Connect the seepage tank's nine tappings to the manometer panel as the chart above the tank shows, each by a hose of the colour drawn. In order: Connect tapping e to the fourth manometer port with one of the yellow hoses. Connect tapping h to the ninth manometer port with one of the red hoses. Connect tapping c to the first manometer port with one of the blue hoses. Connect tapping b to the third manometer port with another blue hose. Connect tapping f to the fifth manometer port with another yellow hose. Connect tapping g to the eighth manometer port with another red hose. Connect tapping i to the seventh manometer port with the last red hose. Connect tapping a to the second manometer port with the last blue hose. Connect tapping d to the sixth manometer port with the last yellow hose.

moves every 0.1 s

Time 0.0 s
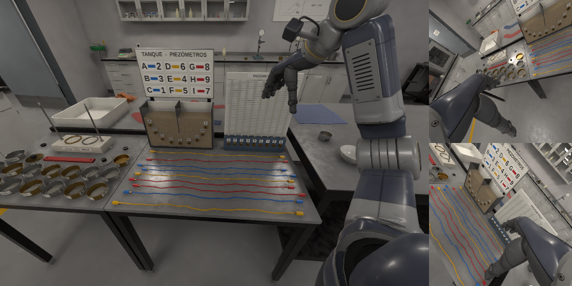C536 R545545362500600500463500593096t515488623i521606624m504606625r487607622l472604602e592558316 L380549284500600500536500407096t515512623i521394624m504394625r487393622l472396602e374554208 E479535

R501499499 L501499499
Lm500502500
R500500499 Li498500500m500519499r500511501l500502501
L500500499i496500500m500544485r500542494l502524507
Li495500500m502556462r502564467l506554496
Lm502542456r503552448l507562468
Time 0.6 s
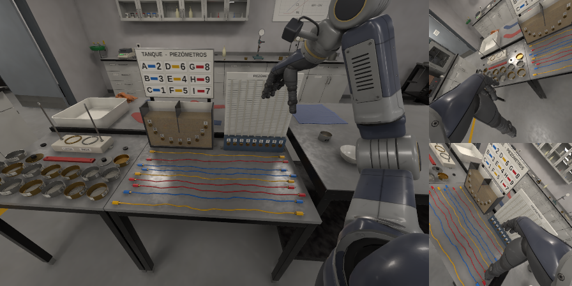C536 R545545362500600500464500593096t515488623i521606624m504606625r487607622l472604602e592558316 L380549284500600500536500407076t515512623i517395624m505447600r488449604l476436606e374554208 E479535

Li498500500m502519468r502525456l504539454
Ll502512462
Lm500501494r500500495l500500484
Lm500500495r500499495l501500495
Rm500498500
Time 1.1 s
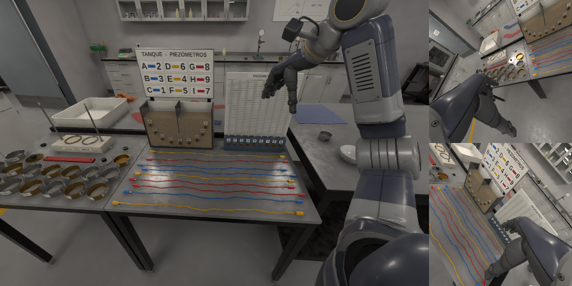C536 R545545362500600500464500593096t515488623i521606624m504606625r487607622l472604602e592558316 L380549284500600500536500407072t515512623i516395624m506457575r490460568l479462561e374554208 E479535

Ri498500500m500481499r500489501l500498501
Ri496500500m500456485r500458494l502476507 Ll500499499
Ri495500500m502444462r502436467l506446496
Rm502458456r503448447l507438468
Ri498500500m502481468r502475456l504461454
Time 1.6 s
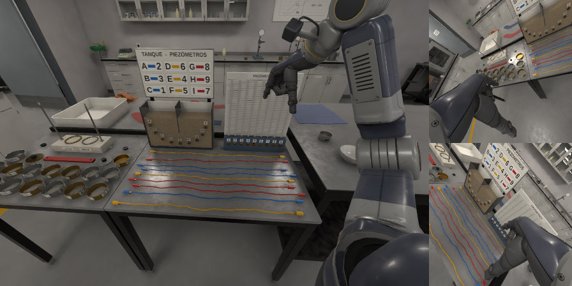C536 R545545362500600500464500593072t515488623i516604624m506545586r490540581l478542587e592558316 L380549284500600500536500407072t515512623i516395624m506457574r490460566l479461560e374554208 E479535

Rl502488462
Rm500499494l500500484
Rm500500495r500501495l501500495
B503500497
B511500489
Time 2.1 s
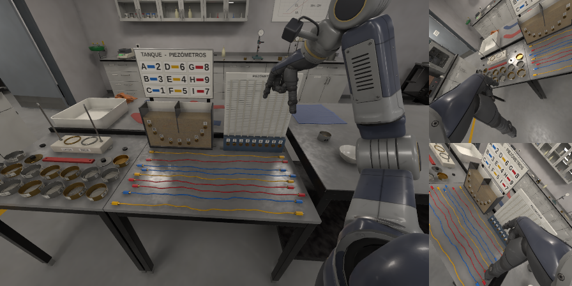C536 R545545362500600500464500593072t515488623i516605624m506543574r490540567l479538560e591558317 L380549284500600500536500407072t515512623i516395624m506457574r490460566l479461560e374554208 E479535

Rl500501499 B521501479
B530501469
B539500460
R500501502 B546500453
B550500448
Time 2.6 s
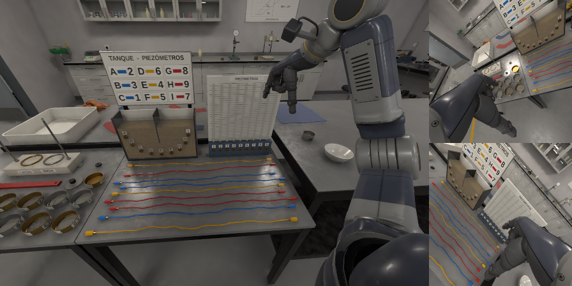C536 R545545362500600500464500593072t515488623i516605624m506543574r490540566l479539560e591558316 L380550284500600500536500407072t515512623i516395624m506457574r490460566l479461560e375554203 E479535

B553500445
B554500445
B552500447
B548500450
B543500455
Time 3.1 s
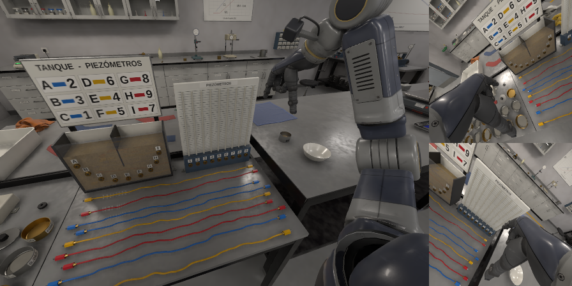C536 R546545362500600500464500593072t515488623i516605624m506543574r490540566l479539560e592558315 L380550284500600500536500407072t515512623i516395624m506457574r490460566l479461560e376554203 E479535

B536500463
B527500472
B517500482
B508500492
hold
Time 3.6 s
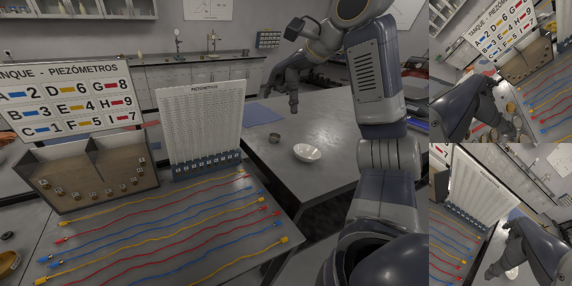C536 R546545361500600500464500593072t515488623i516605624m506543574r490540566l479539560e592558315 L381549283500600500536500407072t515512623i516395624m506457574r490460566l479461560e374554207 E479535

hold
L500500499
hold
hold
hold
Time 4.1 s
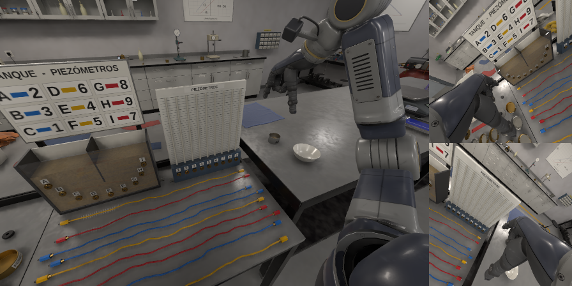C536 R545545362500600500463500593072t515488623i516605624m506543574r490540566l479539560e592558316 L380550284500600500536500407072t515512623i516395624m506457574r490460566l479461560e374554208 E479535

hold
hold
E507502
E528508
R500500500 E556515
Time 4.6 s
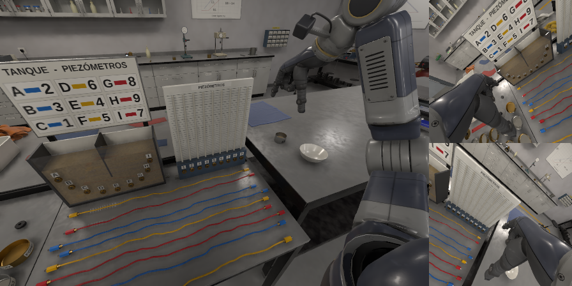C537 R550545360500600500467500594072t515488623i516605624m506543574r490540566l479539560e595558313 L382549288500600500533500406072t515512623i516395624m506457574r490460566l479461560e373554213 E481536

E575521
E574520
E551514
hold
hold
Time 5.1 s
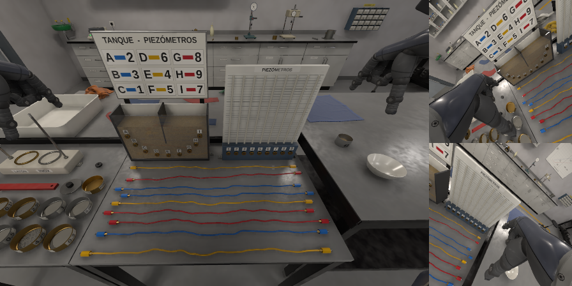C542 R590543338500600500499500600072t515488623i516605624m506543574r490540566l479539560e617556279 L408547324500600500501500400072t515512623i516395624m506457574r490460566l479461560e375552255 E500541

hold
hold
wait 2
R503510499500500498500e505504493 L498510502500500502500e499501494
R506523501500500496500e510508483 L495522506500500504500e497501485
R508534502500500492500e513508474 L492532508500500508500e496500478
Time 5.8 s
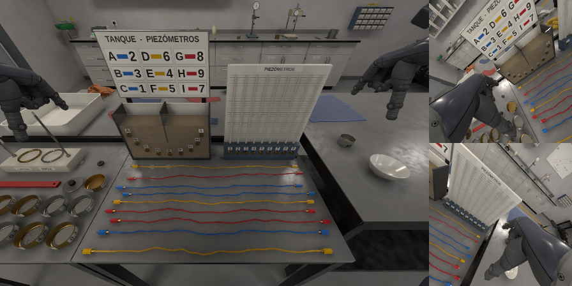C542 R592546338503600500500500600072t515488623i516605624m506543574r490540566l479539560e620558274 L408551325498600500500500400072t515512623i516395624m506457574r490460566l479461560e375552253 E500541

R510541503501500489500e514505468 L491539510500500511500e497504485
R511545503500500488500e513503467 L490543511501500512500e498511493
R511547503500500488500e508509477 L490544512501500513500
R510548503501500487500e505517485 L489544512501500513500
R511547504501500487500e503521489 L490544512500500513500e499523506
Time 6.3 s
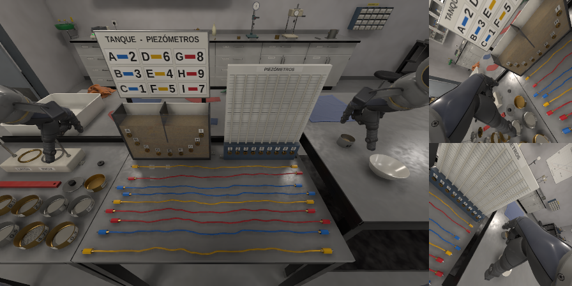C542 R599573340527596500500500600072t515488623i516605624m506543574r490540566l479539560e625563260 L401576333474597500500500400072t515512623i516395624m506457574r490460566l479461560e373558248 E500541

R511547503500500487500e502521491 L490544512500500513500e500522508
R511547503500500487500e500526494 L490543512501501513500
R511547503500500487500e499528495 L490543512501501513500
R510547503500500487500e499524494 L490544512501500513500
R510545503501500487500e498518495 L490543511500500513500
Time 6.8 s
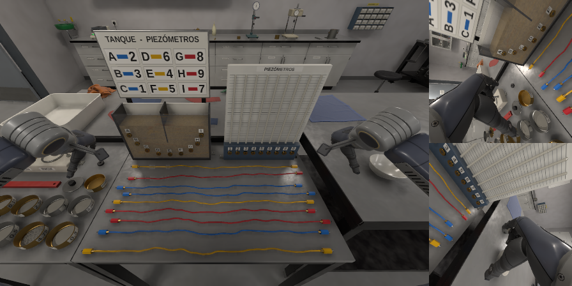C542 R606600343550587499500501600072t515488623i516605624m506543574r490540566l479539560e625576256 L394601340451587500500500400072t515512623i516395624m506457574r490460566l479461560e374568251 E500541

R510541503501500488500 L491539511500500512500
R508534502500500492500 L492533509501500509500
R506526501500500495500 L494526506501500506500
R503514500 L496514502
R501504499
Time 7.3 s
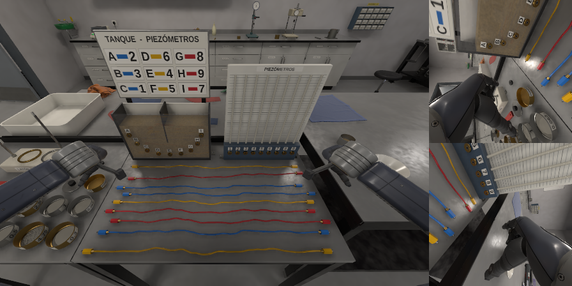C542 R610616344561579500500500600072t515488623i516605624m506543574r490540566l479539560e624583254 L390616345438579500500500400072t515512623i516395624m506457574r490460566l479461560e375575255 E500541

L500499499
hold
hold
hold
R501499499
R501498499 L499498498
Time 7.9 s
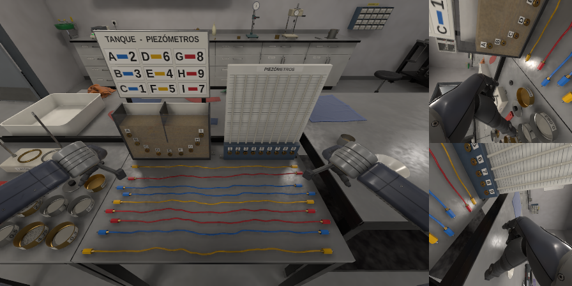C542 R610616344561579500500500600072t515488623i516605624m506543574r490540566l479539560e624583254 L390616345439579500500500400072t515512623i516395624m506457574r490460566l479461560e375575255 E500541

hold
L500499499
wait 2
R495508503 L506507506499500500500
R489517509499500499500 L511515513
R486521513497500499500 L515521519498500500500e509507528
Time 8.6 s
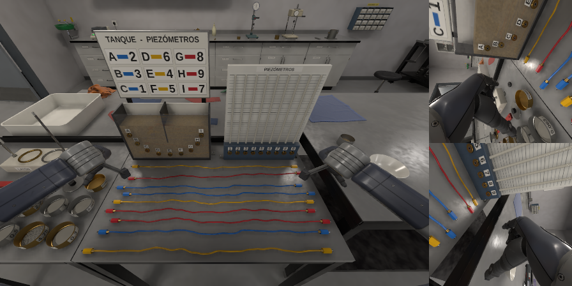C542 R608620347562579499500501600072t515488623i516605624m506543574r490540566l479539560e623585258 L392619348439579499500499400072t515512623i516395624m506457574r490460566l479461560e376577259 E500541

R486523513497500500500 L518523523497500500500e512506533
R486523513497500500500 L519524523497500500500
R485523513497500500500 L518523522497500500500
R485522512496500500500e489505523 L518523522497500500500
R486522512496500500500e489504521 L518524522496500500500
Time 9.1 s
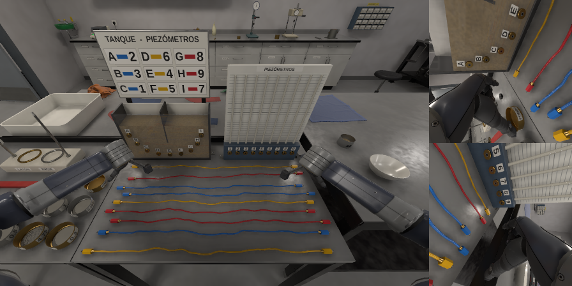C542 R600633354562578493500508600072t515488623i516605624m506543574r490540566l479539560e617589269 L402633361439579494500492400072t515512623i516395624m506457574r490460566l479461560e384582276 E500541

R486523512497499500500e488506519 L517525521496500500500
R487524511497499500500 L516523519497501500500
R490521508 L512520514
R493517505499500500500 L507516508500500500500
R497509502 L503509502500500500500
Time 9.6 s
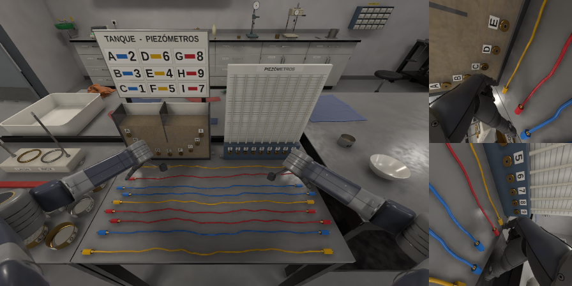C542 R594644359562578490500513599072t515488623i516605624m506543574r490540566l479539560e611593277 L409644369439578490500487401072t515512623i516395624m506457574r490460566l479461560e394587287 E500541

hold
hold
hold
R499505499501500501500 L500504500
R498511499 L500510501
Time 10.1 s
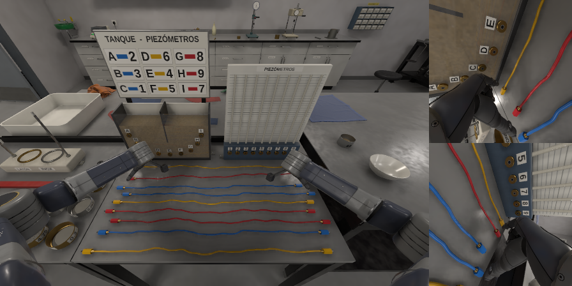C542 R593647360561578490500513599072t515488623i516605624m506543574r490540566l479539560e611594277 L410647370439578490500487401072t515512623i516395624m506457574r490460566l479461560e394588287 E500541

R499513499 L500513500e504503503
R499512500 L500512500
R500508500 L500508499
R500504498 L500504498
R500501495 L500501496
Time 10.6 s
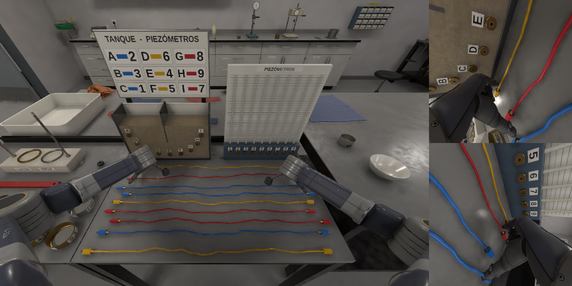C542 R593652360561578490500513599072t515488623i515606624m506543574r490540566l479539560e609597277 L410652370438578490500487401072t515512623i515394624m506457574r490460566l479461560e395589287 E500541

R500500493 L500501493
R500500491 L500500490
R500500490e503499496 L500500489
R500500490 L500500490
R500500492 L499500492
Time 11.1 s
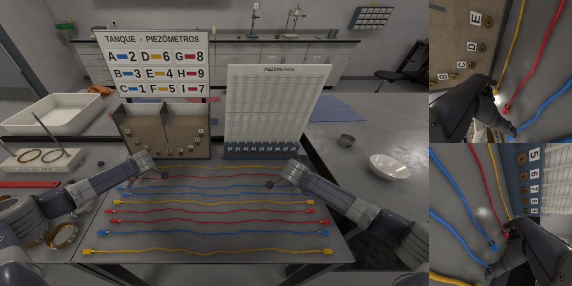C542 R593653356561578491500512599072t515488623i515607623m506543574r490540566l479539560e611597274 L410652366438578490500487401072t515512623i515393623m506457574r490460566l479461560e393590285 E500541

Li501502501
Ri500498501 L500500498
hold
Ri501498501
Li501503501
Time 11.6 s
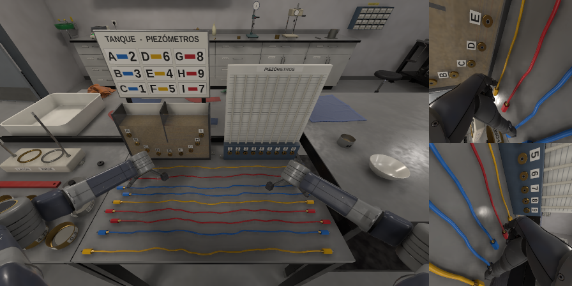C542 R593653355561578491500512599072t515488623i514605624m506543574r490540566l479539560e611597273 L410652365439578490500487401072t515512623i515394623m506457574r490460566l479461560e393590284 E500541

hold
Rt500501500i501498501 Lt500499500
R501497499t500509502i501491502 L500499499t500491501i501509502
R501493500500499500500t500511502i500488502 L500497499500500500500t500489501i500517500
R500491502500498500500t500514500i500488501 L499495499t500486500i500517497
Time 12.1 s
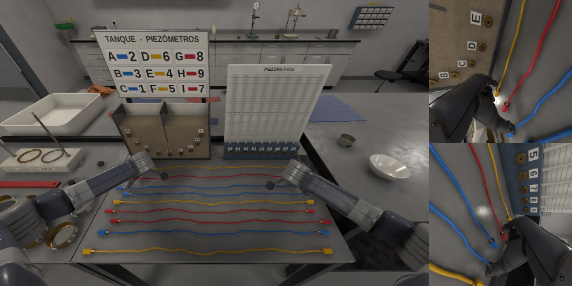C542 R593652355561578490500512599064t515492624i515600625m506543574r490540566l479539560e612597273 L410652365439578490500487401064t515507624i515398624m506457574r490460566l479461560e393590284 E500541

R500491504501497500500t500511496i500489494 L499494500501499500500t500488494i500514490
R500493506502496500500t500509492i500490489 L499494501t500487487i501512484
R500495507501496500500t500511485i501488482 L500495502501500500500t501488484i502511487
R500496508501495500500t501510486i501490487 L499496503502500500500t501490488i502510493
R500497509502495501500t501512489i501490493 L499497504t501487493i501510498
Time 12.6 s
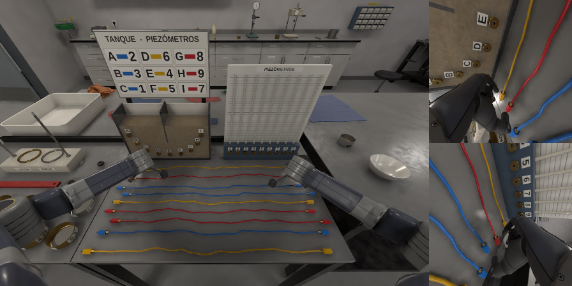C542 R593648359562579496493511599035t516512614i516579611m506543574r490540566l479539560e612595273 L409650366439579491500489401031t516486611i516424608m506457574r490460566l479461560e393590284 E500541

R501498508502496500500t501512495i501490499 L499497503501499500500i501512500
R501498508502496500500t501511498i501488500 L499498504502499500500t501489499i500505500
R500498508501495500500t501510500i501493500 L498498504t501493500i501505500
R500498508501495500500i501495500 L499499504501500500500t501495500i501503500
R500499509502495500500i500497500e501495503 L499499504502500500500t500498500i500501499
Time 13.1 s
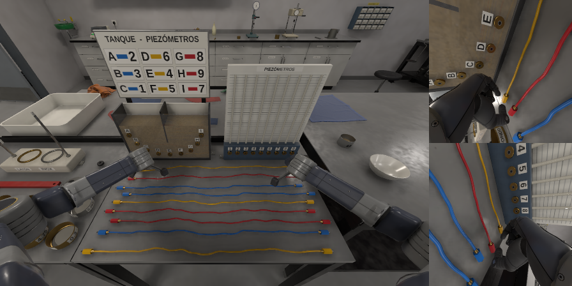C542 R593648365561579504483508598010t517529607i518565608m506543574r490540566l479539560e613594274 L409649369439579492502492400009t518471607i518436608m506457574r490460566l479461560e393590285 E500541

R500499509502496501500t500498499i501497499 L499499503t500499498i501508497m500500499r500500498l500500499
R500499508502496501500t500505496i502488495m500500498r500500498l500500498 L498500503501499501500t500501500i500501500m500500501r500500499l501500500
R500499508502495500500t500501500i500499500m500500501r500500499l501500500 L499500504502499501500t500497499i500504499m500499500
R500499508501495500500t501508497i501493497m500500499r500500498l500500499 L499500504502500500500t501488495i502510495m500500498r500500498l500500498
R500499508501496500500t500499502i499505503m500500501r500500501l500500501 L499500504t500498499i500502499m500499500r500500501l500501500e502497504
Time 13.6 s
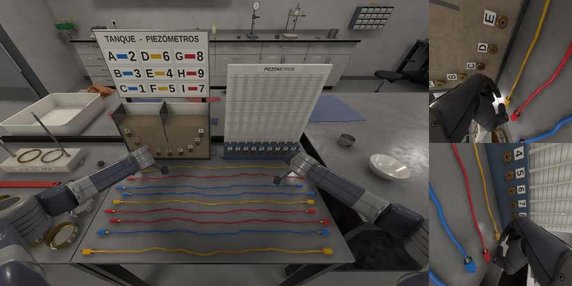C542 R593647370560579512474505597003t518533605i519559606m506543574r490540565l479539559e613592274 L408649372438579494503495400002t518467605i519442606m506456573r490460565l479461559e394590286 E500541

R500499508502496500500l500500501 L499500504501500500500t500502502i499496502m500500501r500500501l500500501
R500500509502495500500i499505502 L499500503502499500500
R500500509502495500500 L499500503t500503502
R500499508502496501500 L499500504502500500500
R500499508501496501500 L499500504
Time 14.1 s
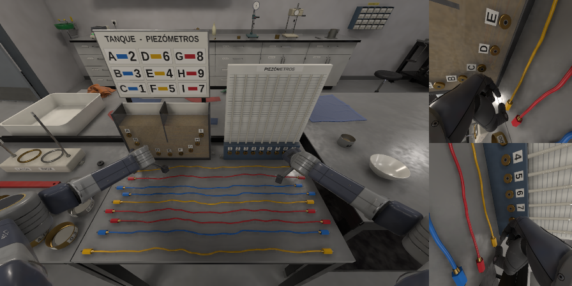C542 R593648375559579518467503594006t517532606i518562608m506543574r490540566l479539560e613592275 L408649374438579495503497400006t518468606i518438608m506456574r490460566l479461560e395590287 E500541

R500500508501495500500 L499500504501500500500
R500501508502495500500 L499500504502499500500
R501502508502496500500 L499500503
R501504506501497500500 L499500503501500500500
R500505504501497500500 L498500504
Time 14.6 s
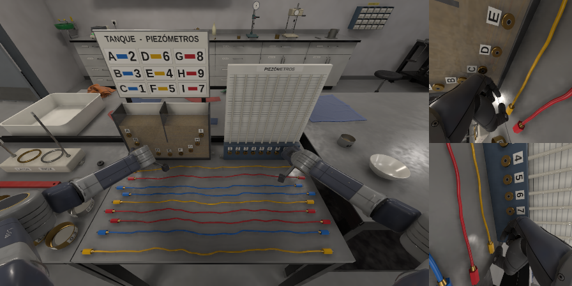C542 R594649381557578525459500591006t517532606i518562608m506543574r490540566l479539560e612592277 L407650377438579497504500400006t518468606i518438608m506456574r490460566l479461560e396590288 E500541

R499504502
L500500500
hold
R500500500
hold
R500502500i499502500 L500501498500496500500
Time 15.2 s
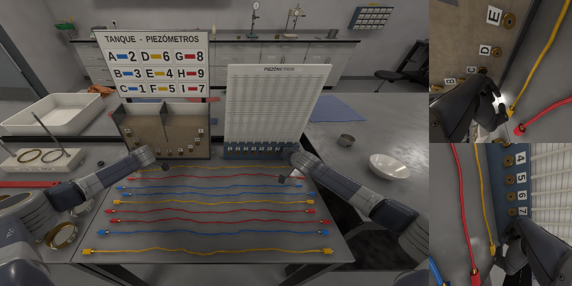C542 R593650382556578527457499590006t517532606i518561608m506543574r490540566l479539560e612592277 L407650378438579498504500400006t518468606i518438608m506456574r490460566l479461560e397590289 E500541

R499504501 L500503496500491500500
R499506501499501500500 L501504494500486500500
R499507501 L501504494500483500500
R499507502 L501505496500482500500e519502515
R500506501499501500500i499502501 L501506496500481500500e521501516
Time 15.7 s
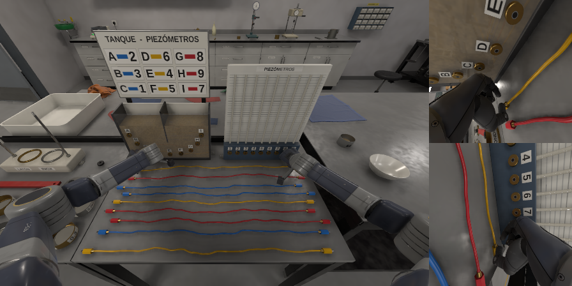C542 R593653382556578527457500590006t517532606i518562608m506543574r490540566l479539560e611594277 L407653375442579481530500405006t518468606i518438608m506456574r490460566l479461560e404592294 E500541

R500505499 L500505496500485501500
R500505498e498499504 L500505496500492500500
R500505498i500499499 L500506497501497500500
R500505499 L500507498
R499505499 L500506499
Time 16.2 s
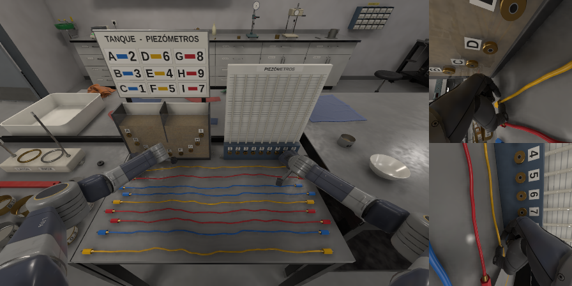C542 R593656382556579526458500591007t517531607i518563608m506543574r490540566l479539560e610595278 L407656373445579473544501410006t518468606i518438608m506456574r490460566l479461560e409594297 E500541

R499505499i500499500 L500505500
R499505499 L500505499
hold
hold
Rt501504501i501496501 Lt500496501i500504501
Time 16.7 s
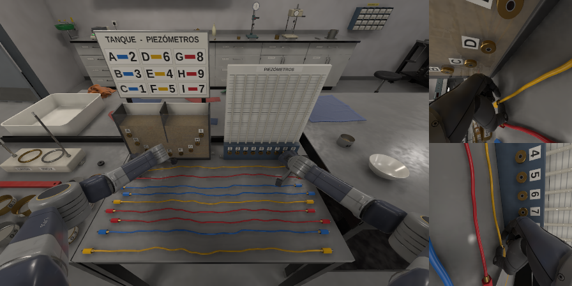C542 R593657383556578526458500591006t517532606i518563607m506543574r490540566l479539560e609595279 L407657374445579474544501410006t517468606i518438607m506456574r490460566l479461560e410594298 E500541

hold
Rt501504500i501496500
R500506498i500495500 Lt501498500i501505500
Ri500495500 L501505498t501503500i500500501
Rt500501500 Lt502493496i502509496m500500498r500500498l500500498
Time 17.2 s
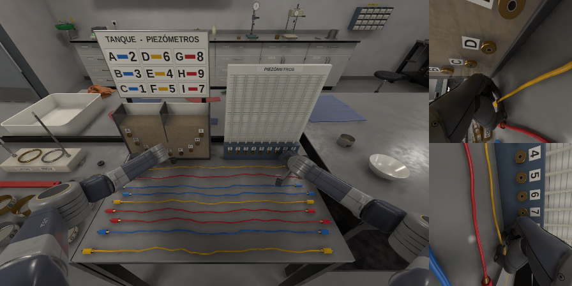C542 R593657383556578527458499591000t517536606i518558607m506543574r490540566l479539560e609595279 L407657375445579474544501410001t517465606i518441607m506456574r490460566l479461560e410594298 E500541

Rt500497501i500496501 Lt503483490i503516490m500500497r500500497
Ri501496501 Lt504478486i505521486m500500497l501500497
Rt501497500 Lt503480487i504519488m500500497r500500497
Ri501495500 Lm500500497r500500497l501499497
Lm500500497
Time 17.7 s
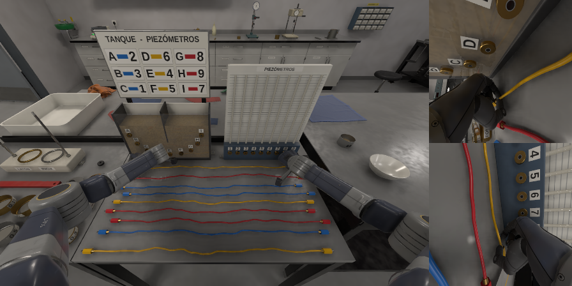C542 R593657383556578527458499591001t517533606i519554607m506543574r490540566l479539560e610595279 L407657374445579474544501410000t517459603i519445605m506456569r490460562l479460556e410594298 E500541

Ri500496500 Lt504481488i504519489m500500497r500500497l500500498
Ri500496501 Li504519488m500500497l500500498
Li504520488m500500497r500499497l500500498
Lt504480486m500500497r500499497l500499498
Ri500496500 Ll500499498
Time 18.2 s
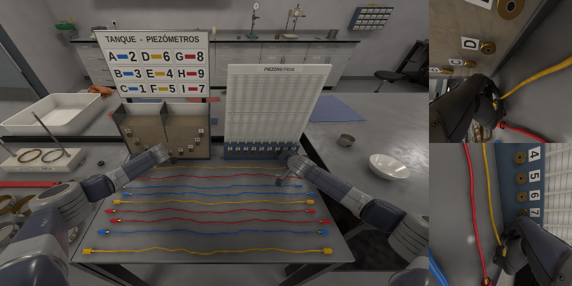C542 R593657383556578527458499591000t517533606i519552607m506543574r490540566l479539560e610595279 L407657375445579474544501410000t517459604i519445606m506456564r490459558l478460552e410594298 E500541

Li505520487m500499498r500499498
Ll500499499
Rt501506498i501495498r500500499l500500499 Lm500499499r500499499
Rt502516493i503487492m500500498r500500497l500500497 Lr499498499
Rt503524486i505480485m500500497l501500497
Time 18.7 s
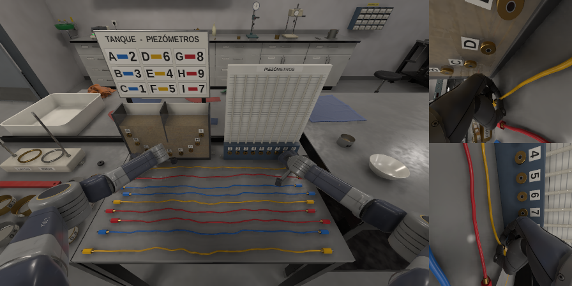C542 R593657383556578526458500591000t518536605i519551607m506543573r490540564l478539558e609595279 L407657375445579474544501410000t517459604i519445606m506455563r490457556l478458551e410594298 E500541

Rt503524485i505479484m500500497r500500497
R500503498t503521487i505481486m500500497r500500497l501501498 L501503498
R497496498499500500500t503522486i505481485m500500497l501501498 L503497498498502499500
R494489497498499501500t503522485i505480484m500500497r500500497l500500498 L506490498498505498500
R490483497497495501500t503522486i505481485m500500497r500500497l500500498 L508484499496513494500t504479485i505520486
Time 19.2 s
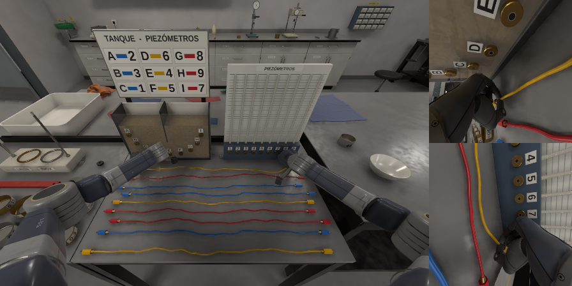C542 R591654382555580525457501590000t518537606i520549606m506543568r490540560l479540555e610593278 L409654373445580475539498408000t517459605i519447606m506455563r489457556l478458551e408594296 E500541

R485482496495492501500t502518489i504484488m500500497l500500498 L510484498494520491500t503482489i504517489m500499499l500500499
R481486495493489501500t501514492i503487491m500500497r500501497l500501498 L512488497493524490500t502486492i503514492r500499499e479491487
R480489495492486501500t501512494i503489493m500500497l500501498 L515491498492525490500t502489494i502511494e483491489
R480492495491485501500m500501498r500501498l500501498 L516493498492526492500e487493491
R479494495491485501500t501515491i503487490r500501499 L517494498492526493500t503485491i503514491
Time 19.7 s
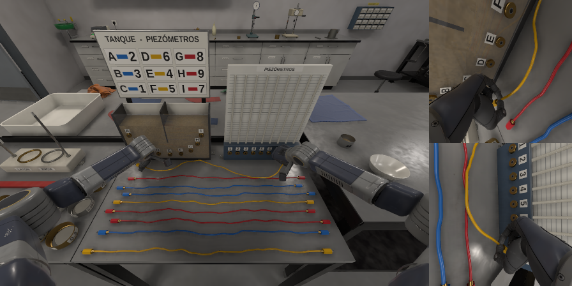C542 R580648380548584526436513576000t518537607i520549607m506544563r490541557l478541551e612582282 L417649373450586487491480402000t518460606i520447607m506454562r490456555l478458550e398590290 E500541

R479495494492485501500t502518489i504485488m500501499l500501499 L518495498492526494500t503483489i503516489m500501501r500501500
R479496494493485501500t501517490i503486489m500501499r500501499 L518496497493527495500t503481487i503518487l501500501
R479496494494484500500t501513493i503489492m500501499r500501499e495493509 L518497496494527496500t504479485i505519485
R478496493495484500500r499501499e495495508 L518497497495528497500t504477483i505521483
R478496493497483500500r499502499e496500505 L518497497498528499500
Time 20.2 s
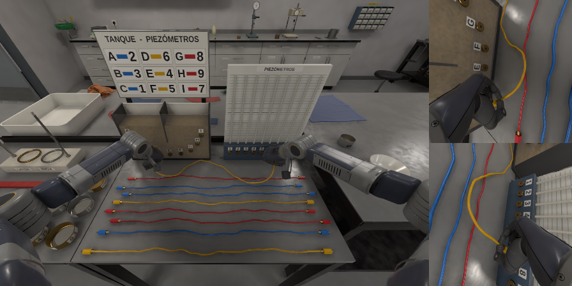C542 R568646377539587529416520551000t518537607i520549607m506545562r490542556l478542551e611577286 L428648373454588503442472424000t518460605i519447607m506455563r490457555l478458551e395588287 E500541

R478497494498483501500e496503504 L518497496500528499500i505521484
R478497494499483501500r500501500 L518498496501528499500
R479496494500483501500 L518498497503528498500
R479496494502483502500 L518498498505528497500e498505495
R479497495502484503500 L517499499506527496500
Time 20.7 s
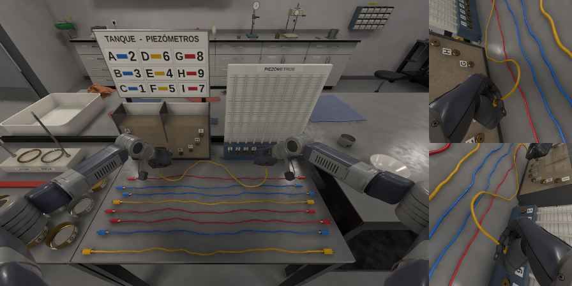C542 R556644374525588541404518521000t518537607i520549607m506545562r490543556l478542551e609579287 L439646373465589530410477463000t518460605i519447607m506455563r490457555l478458551e393589284 E500541

R479498498502486503500 L517499501506527495500
R480499502502489503500 L515500505506525494500
R486502508501494502500 L511503509504517495500
R492504512500497501500 L506504511502509498500
L502502507t504479485i505519485
